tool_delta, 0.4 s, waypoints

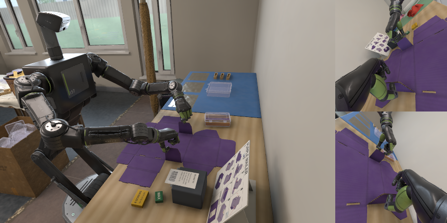R -22 584 767, 30 95 12, 68 -30 67, 15, tips 16 26 105, 17 68 106, 6 44 72, -10 40 64, -21 39 58. L 46 584 968, 17 95 -26, -14 29 95, 15, tips 17 -26 104, 17 -69 105, 6 -44 72, -10 -40 64, -21 -39 58. Base. Camera 658, -3 46 89, 100 8 0

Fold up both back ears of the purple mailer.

R522524528475497506485t502515496i502487496m500500496r500500496l501501496 L522476528525498494485t502485497i502514497m500500496r500500496l501499496 B500500500
